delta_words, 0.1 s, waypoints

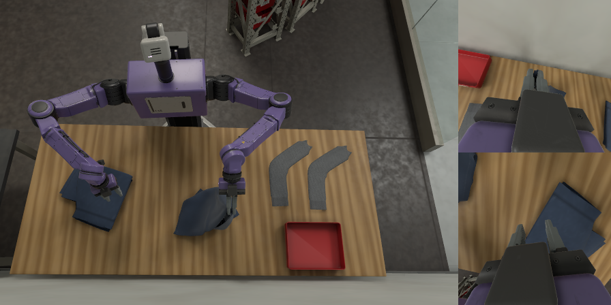R -450 1292 247, 11 97 -23, -91 0 -41, 44. L 50 1119 160, 1 57 -82, -100 0 -1, 8. Base. Camera 2274, 3 94 33, 100 -4 0

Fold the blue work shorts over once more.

R right 0 tipaway 0 L left 26 up 47 away 16 tipnear 5 cw 1 close 6 B500500500
